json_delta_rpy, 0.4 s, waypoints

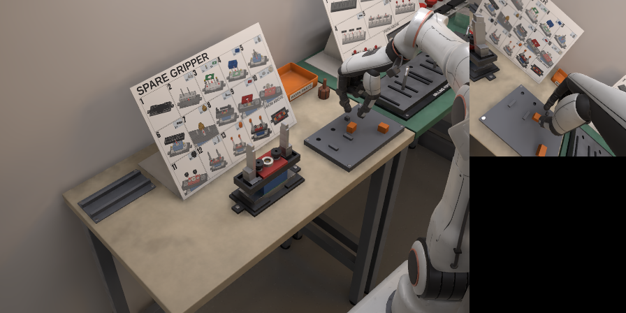R 500 -252 91, -1 2 -100, 98 19 -1, 6, tips 22 47 177, 22 86 178, 9 62 105, -14 57 94, -30 55 84. Base. Camera -168 690 942, 58 -46 -67, -65 -76 -4

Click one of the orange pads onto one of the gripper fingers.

{"arm": {"position": {"x": 0.4, "y": 0.7, "z": -25.4}, "rotation": {"roll": -0.8, "pitch": -0.5, "yaw": 0.1}, "thumb": {"thumb_x": 0.1, "thumb_y": 0.0, "thumb_z": 0.0}, "index": {"index_x": 0.3, "index_y": -1.0, "index_z": -0.1}, "middle": {"middle_x": -0.1, "middle_y": 0.0, "middle_z": 0.3}, "ring": {"ring_x": -0.1, "ring_y": -0.1, "ring_z": 0.1}, "little": {"little_x": 0.4, "little_y": -0.3, "little_z": -0.6}}, "base": {"forward": 0.3, "left": -0.1, "turn_left": 0.0}}
